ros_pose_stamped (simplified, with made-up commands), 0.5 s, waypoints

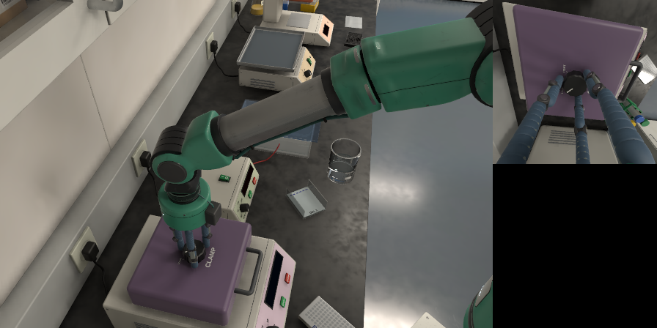R 634 584 234, 0 0 -100, -5 -100 0, 50. Camera 166 821 1019, 54 -45 -71, -64 -77 0
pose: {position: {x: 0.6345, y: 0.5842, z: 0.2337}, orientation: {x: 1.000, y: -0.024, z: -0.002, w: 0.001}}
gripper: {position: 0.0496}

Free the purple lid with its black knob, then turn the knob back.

pose: {position: {x: 0.6525, y: 0.5970, z: 0.2629}, orientation: {x: 0.994, y: -0.022, z: -0.085, w: 0.065}}
gripper: {position: 0.0399}
